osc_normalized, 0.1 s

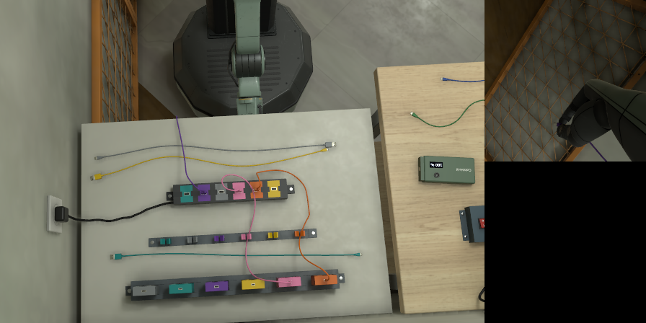R 433 -202 521, -86 -47 -20, 51 -82 -27, 0, tips 19 44 148, 22 62 150, 8 54 75, -14 52 68. Base. Camera 865 -55 2269, -20 1 -98, 5 100 0

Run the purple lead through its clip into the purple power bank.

[-0.022, 0.023, 0.027, -0.007, -0.033, 0.073, 0.99, 0.000, 0.000, 0.000, 0.000, 0.000, 0.000, 0.000, 0.000, 0.000, 0.000, 0.000, 0.000, 0.000, 0.000, 0.000]
